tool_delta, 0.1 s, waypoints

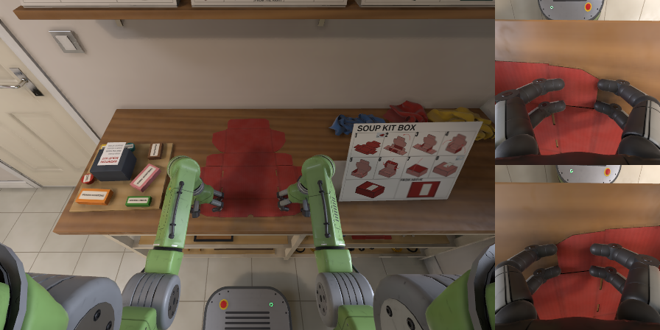R 168 748 332, -13 99 0, -99 -13 -1, 44, tips 18 -35 131, 18 25 130, -18 25 129, -18 -34 131. L -147 749 329, 13 99 0, -99 13 -1, 43, tips 18 34 131, 18 -25 129, -18 -25 129, -18 33 130. Base. Head 0 55. Camera 751, 0 82 57, 100 0 0

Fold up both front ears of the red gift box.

R500511485499500500486t500506499i500500500m500500500r500510497 L500491484501500500486t500495500i500500500m500500500r500493499 B500500500 E498499
